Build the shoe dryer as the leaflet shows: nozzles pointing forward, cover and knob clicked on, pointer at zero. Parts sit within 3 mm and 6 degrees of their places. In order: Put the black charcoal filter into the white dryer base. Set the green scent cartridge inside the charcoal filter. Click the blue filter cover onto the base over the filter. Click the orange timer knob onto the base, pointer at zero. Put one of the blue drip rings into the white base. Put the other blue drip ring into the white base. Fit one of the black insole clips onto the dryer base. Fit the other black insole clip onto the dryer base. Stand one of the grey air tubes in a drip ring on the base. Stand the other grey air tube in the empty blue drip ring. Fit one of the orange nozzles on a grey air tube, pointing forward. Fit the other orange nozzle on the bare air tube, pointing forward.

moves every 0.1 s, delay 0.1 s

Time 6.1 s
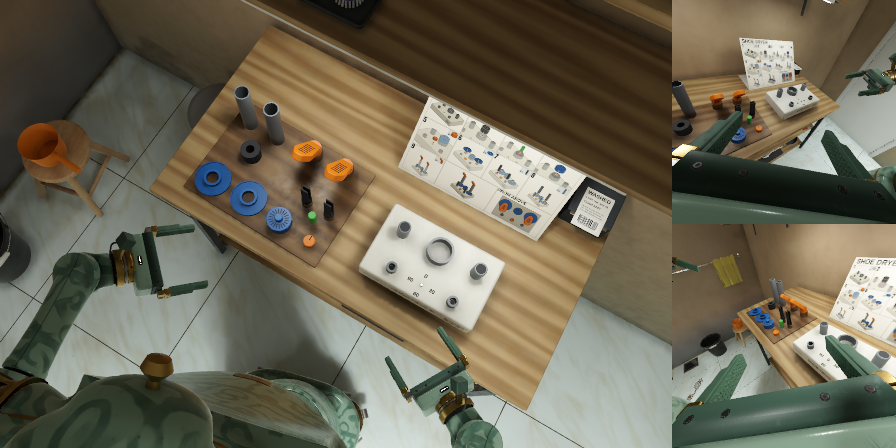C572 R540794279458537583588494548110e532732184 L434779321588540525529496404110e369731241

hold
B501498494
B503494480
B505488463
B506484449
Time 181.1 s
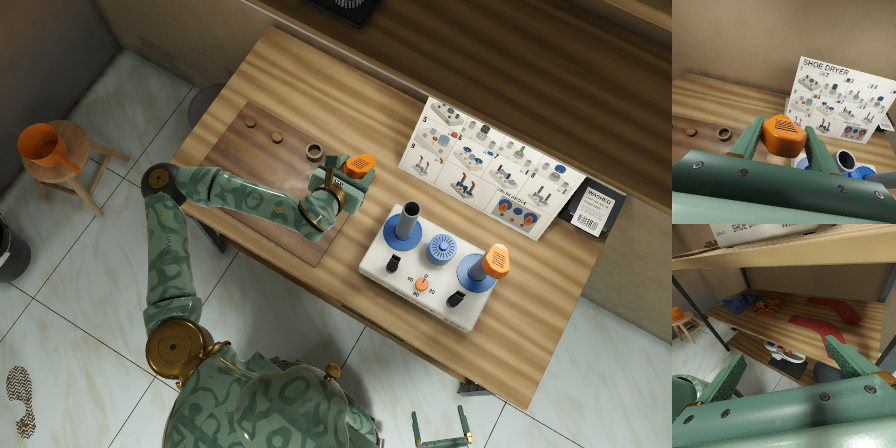C572 R567894247490537592599494513110e532827159 L516788372545554571585500447054e419760351

L536480464
L537483463499500500500
L535488465
L530493469499500500500
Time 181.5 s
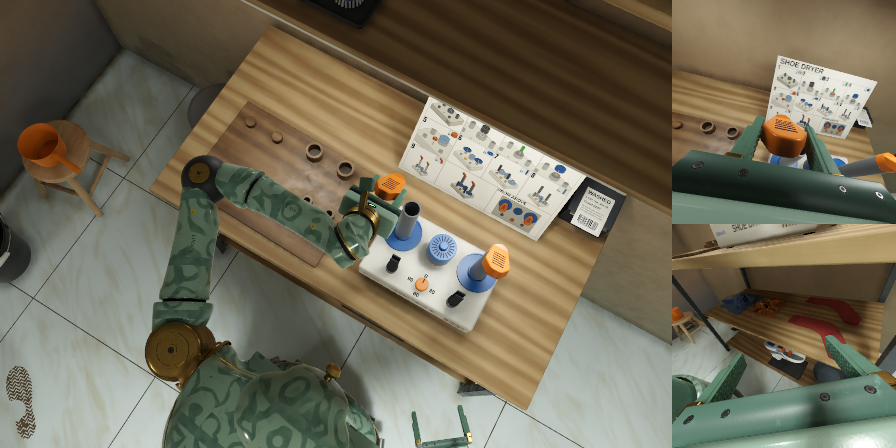C572 R567894247490537592599494513110e532827159 L532780356544555571585500448054e440752351

L522499477
L514503486
L507503493
L503501497
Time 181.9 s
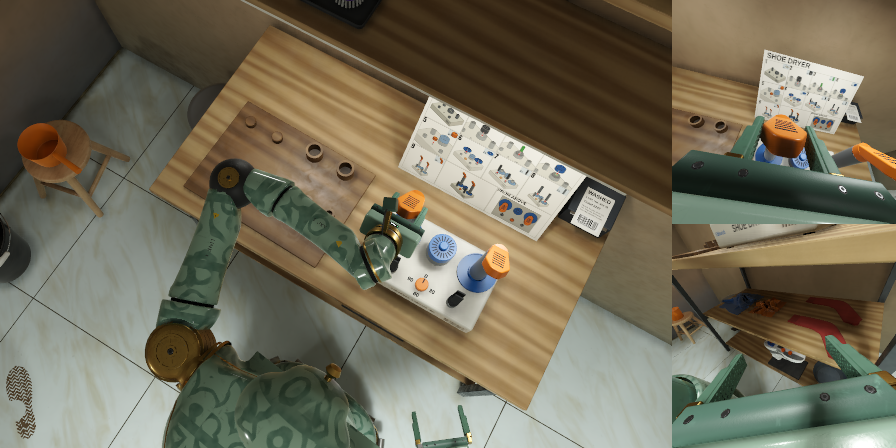C572 R567894247490537592599494513110e532827159 L540780348544555571585500448054e454749348

hold
hold
hold
L499501500
L499503500
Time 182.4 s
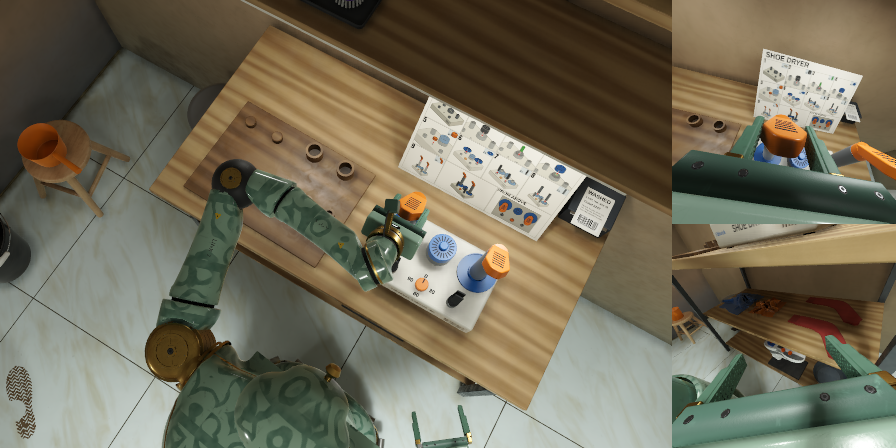C572 R567894247490537592599494513110e532827159 L541780347544555571585499448054e455749348

L498505501500499500500
L498505501
L499505500
L500505500
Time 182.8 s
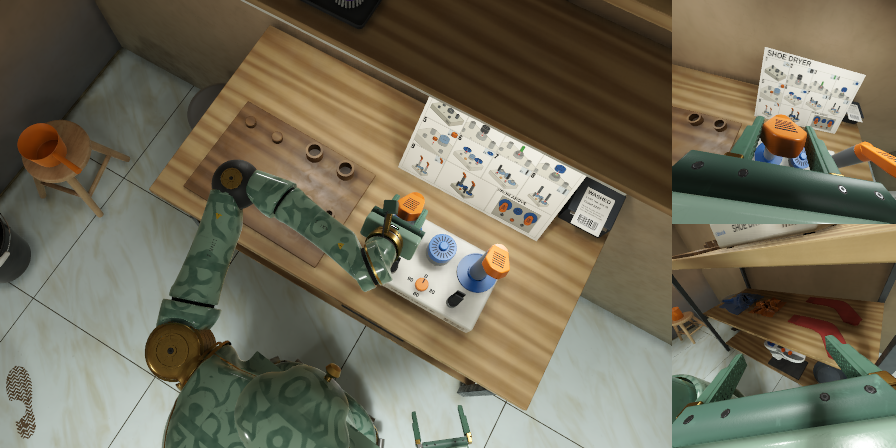C572 R567894247490537592599494513110e532827159 L540782348543555571586499448054e455750348

L500505500
L500505500
L499505500
L499505499
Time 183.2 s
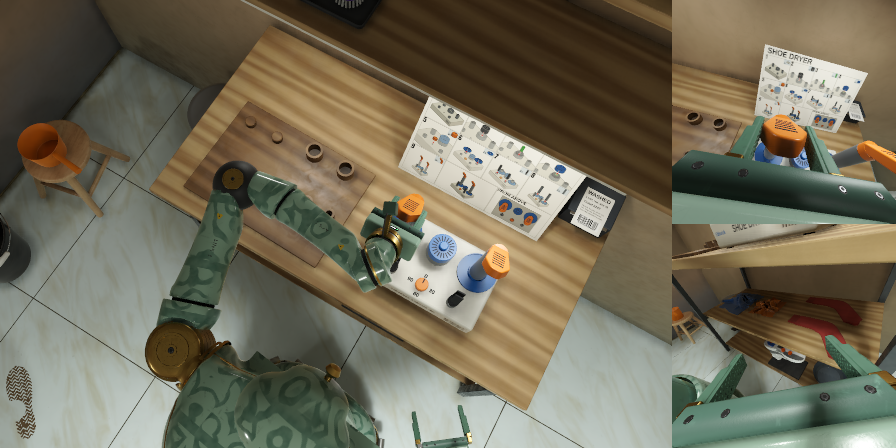C572 R567894247490537592599494513110e532827159 L540785348543555571586499448054e455751348

L500505500
L501505500
L500505500
L500505501
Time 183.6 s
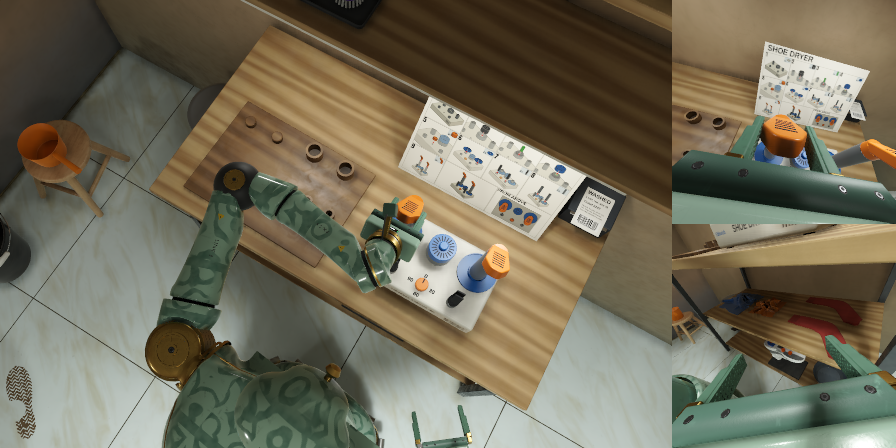C572 R567894247490537592599494513110e532827159 L540787348543555571586499448054e455753348

L500505501
L500505501
L500505500
L500506500
